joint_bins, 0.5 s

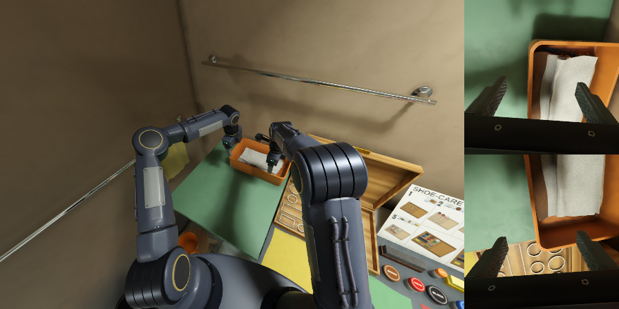R joints -46 53 -40 75 7 55 -60, 578 -44 184, 21 -6 -98, 94 -25 22, 88. L joints 18 55 52 67 -63 74 -71, 637 166 183, 21 -5 -98, 94 -26 22, 88. Torso joints 580. Base. Head 15 45. Camera 53 22 736, 68 18 -71, 26 -97 0

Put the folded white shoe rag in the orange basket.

108 108 126 156 128 140 134 225 147 105 132 156 146 141 127 226 128 128 128 128 128 128
